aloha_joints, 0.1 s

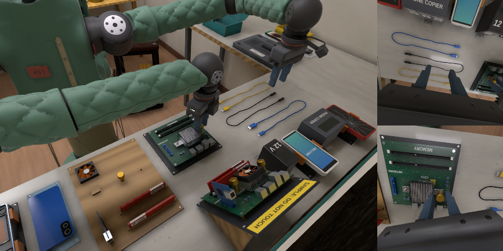R joints 100 -13 -90 89 -81 87 -110, 523 417 61, -1 0 -100, -52 85 0, 27. L joints 52 100 -36 111 101 -102 28, 519 690 169, 0 0 -100, 22 -98 0, 44. Torso joints 511. Camera 975 165 583, -64 29 -71, 39 92 3
[0.899, 1.741, -0.629, 1.944, 1.770, -1.784, 0.496, 0.40, 1.737, -0.223, -1.577, 1.557, -1.410, 1.526, -1.916, 0.25, 0.511]

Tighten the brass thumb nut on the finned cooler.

[0.899, 1.741, -0.628, 1.943, 1.770, -1.785, 0.496, 0.40, 1.723, -0.226, -1.565, 1.555, -1.425, 1.545, -2.379, 0.25, 0.510]
